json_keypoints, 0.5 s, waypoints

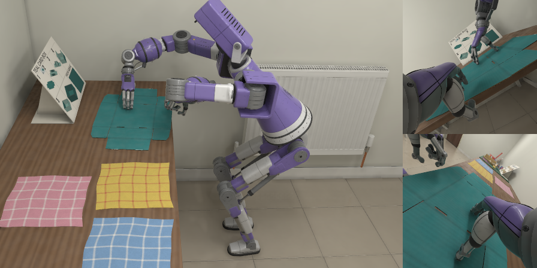R 616 -180 17, 2 3 -100, -1 100 3, 96, tips 15 -12 123, 21 106 124, 4 106 125, -13 107 122. L 410 -66 20, 41 0 -91, -91 0 -41, 27, tips 16 -18 106, 16 -76 107, 6 -44 74, -10 -40 66. Base. Camera 498 1731 1051, -11 -84 -54, -99 9 6
{"right": {"points": [613.7, -183.5, 137.2, 616.1, -238.0, 15.6, 615.3, -122.1, 18.9], "thumb": [15.1, -12.1, 122.9], "index": [21.1, 105.7, 124.2], "middle": [4.1, 106.4, 125.2], "ring": [-12.5, 106.7, 121.6]}, "left": {"points": [360.5, -66.7, 129.5, 388.5, -66.3, 10.4, 431.7, -66.4, 30.0], "thumb": [15.9, -17.6, 106.3], "index": [16.1, -76.3, 107.2], "middle": [6.1, -43.7, 74.1], "ring": [-10.2, -40.3, 66.0]}, "base": [0.0, 0.0, 0.000]}

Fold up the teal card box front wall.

{"right": {"points": [613.7, -183.3, 128.6, 616.4, -238.0, 7.1, 615.5, -122.0, 10.3], "thumb": [15.0, -12.0, 122.9], "middle": [4.2, 106.4, 125.3]}, "left": {"points": [360.4, -66.5, 129.2, 388.4, -66.1, 10.1, 431.6, -66.2, 29.8], "thumb": [15.8, -17.4, 106.3], "index": [15.8, -76.4, 107.2], "middle": [6.1, -43.7, 73.4], "ring": [-10.2, -40.2, 65.4]}, "base": [0.2, 0.0, 0.000]}
